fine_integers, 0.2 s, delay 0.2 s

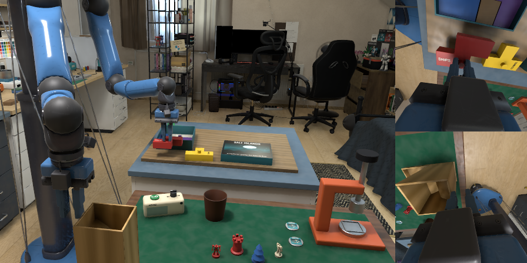R 364 -703 180, -4 2 -100, -100 -7 3, 22. L 443 -10 106, 0 0 -100, 100 3 0, 16. Base. Camera 702 -1304 592, -9 94 -33, 99 11 2
36413,-70273,17992,22886,-21338,-594,2173,44286,-1010,10581,21870,22496,-30,1556,0,0,0

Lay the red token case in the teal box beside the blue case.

36899,-70472,17654,22932,-21321,-489,2358,43473,3077,12241,25025,19010,68,3,-4,2,1
